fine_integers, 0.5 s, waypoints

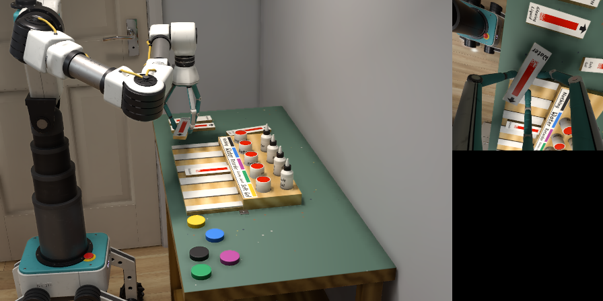R 444 -89 73, -2 0 -100, 98 -19 -2, 46, tips 0 -32 199, 24 15 199, -24 15 199. Base. Camera 410 -1889 842, 8 90 -43, 100 -9 -1
44429,-8913,7267,-24184,-19885,230,4645,0,-3241,19929,2442,1493,19890,-2360,1477,19865,0,0,0

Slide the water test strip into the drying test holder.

43593,-14005,6496,-15815,-26831,274,3127,0,-1881,19714,1842,393,19590,-1860,477,19666,-5,14,0
